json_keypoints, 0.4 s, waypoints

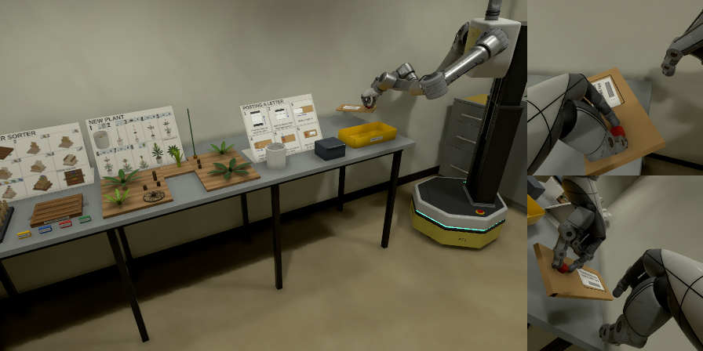R 605 -52 921, 50 0 -87, 77 47 44, 27, tips 14 21 134, 16 81 135, 7 47 80, -11 44 72. L 632 62 877, -12 -36 -93, -96 28 1, 6, tips 16 -37 134, 17 -70 135, 7 -48 67, -11 -47 60. Base. Camera 709 2234 1530, 25 -85 -47, -97 -25 -5
{"right": {"points": [545.1, -51.9, 1025.0, 586.8, -63.0, 910.6, 623.1, -40.8, 931.4], "thumb": [13.6, 20.5, 134.4], "index": [16.1, 81.0, 135.4], "middle": [7.0, 47.2, 79.9], "ring": [-10.8, 43.7, 71.6]}, "left": {"points": [646.0, 105.2, 988.0, 619.5, 66.1, 876.9, 644.5, 58.7, 876.6], "thumb": [16.3, -36.8, 134.4], "index": [16.7, -70.0, 134.6], "middle": [7.3, -48.4, 67.3], "ring": [-10.9, -47.2, 60.1]}, "base": [0.0, 0.0, 0.000]}

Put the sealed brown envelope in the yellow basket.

{"right": {"points": [545.2, -51.6, 1025.1, 586.9, -62.6, 910.7, 623.1, -40.4, 931.6], "thumb": [13.2, 20.5, 133.6], "index": [16.0, 81.4, 135.2], "middle": [7.0, 47.4, 79.6], "ring": [-10.8, 43.7, 71.7]}, "left": {"points": [641.4, 115.7, 988.4, 621.0, 74.2, 877.2, 640.4, 69.5, 877.2], "thumb": [14.3, -45.7, 131.7], "index": [17.8, -61.9, 132.6], "middle": [7.3, -48.4, 67.8]}, "base": [0.0, -0.1, 0.000]}
